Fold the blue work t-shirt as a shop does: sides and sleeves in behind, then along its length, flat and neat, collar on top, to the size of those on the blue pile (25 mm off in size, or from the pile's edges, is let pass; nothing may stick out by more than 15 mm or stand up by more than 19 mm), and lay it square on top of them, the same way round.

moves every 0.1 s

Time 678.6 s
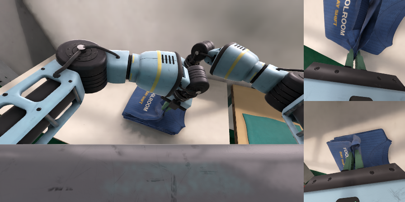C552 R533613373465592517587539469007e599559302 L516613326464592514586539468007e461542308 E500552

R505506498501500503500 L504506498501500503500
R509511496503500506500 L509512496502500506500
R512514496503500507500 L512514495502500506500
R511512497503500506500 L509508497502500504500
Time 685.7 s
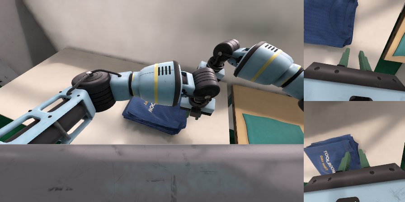C552 R563612362485598509593517467027e615556293 L546613315513599509593491465028e461560306 E500552

hold
R492510502499500497492 L492509503500499501491
R484520504497501494484 L484519506500499503482
R480526506496500493500 L480525508499500504500
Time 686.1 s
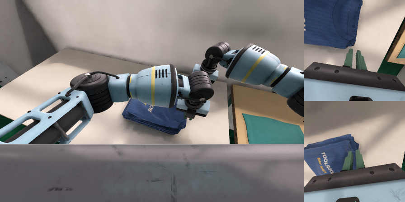C552 R560617363489599507593513466011e610557296 L542617316510599509594493466011e459562307 E500552

R480524506496500494490 L481524508499500505489
R481524505496500493500 L482524507498500505500
R483523504496500494500 L484523506498500504500
R489521503498500496500 L489521504
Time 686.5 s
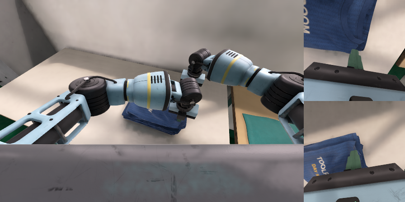C552 R551628365499600500594501466000e597561303 L534628320503600507594499466000e456566306 E500552

R496518501 L495518502500500501500
R501516500 L499516500499500501500
R501517500 L501516499
R500517500 L500517500
